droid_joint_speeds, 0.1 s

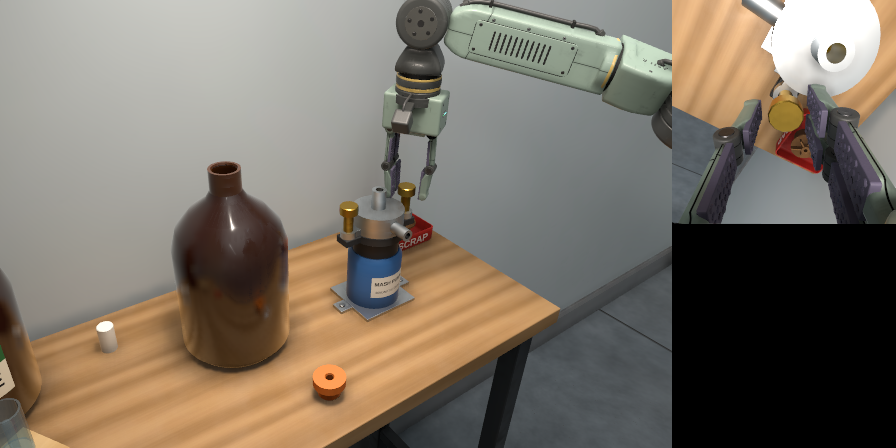R joints 33 108 -82 85 108 -99 96, 761 116 190, 0 0 -100, 66 75 0, 37. Torso joints 588. Base. Camera 50 493 584, 81 -30 -51, -33 -94 3

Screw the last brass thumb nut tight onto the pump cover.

[0.00, -0.13, 0.14, 0.02, -0.13, -0.10, -2.03, 0.69, 0.005, 0.000, 0.000, 0.00]
